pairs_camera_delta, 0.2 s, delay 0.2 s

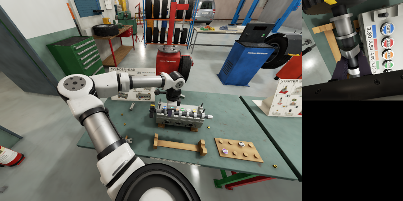R 109 73 604, 0 72 69, 14 -68 72, 22. Base. Camera 1477, 0 -72 -69

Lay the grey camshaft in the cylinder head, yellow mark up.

position x=+11 y=-78 z=+35 rotation rx=+0.4 ry=+0.2 rz=-0.7 grip=-22
